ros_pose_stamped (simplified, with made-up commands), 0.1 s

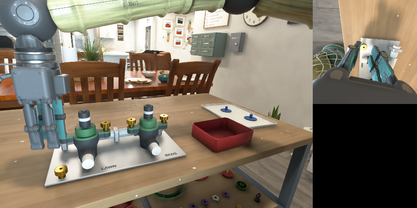R 623 424 917, 0 0 -100, 92 -40 0, 31. Camera 221 424 1105, 79 -53 -31, -55 -83 4
pose: {position: {x: 0.6227, y: 0.4242, z: 0.9167}, orientation: {x: -0.836, y: -0.549, z: 0.000, w: 0.002}}
gripper: {position: 0.0313}

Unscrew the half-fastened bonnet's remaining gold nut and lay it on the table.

pose: {position: {x: 0.6244, y: 0.4083, z: 0.9545}, orientation: {x: -0.883, y: -0.470, z: 0.000, w: 0.002}}
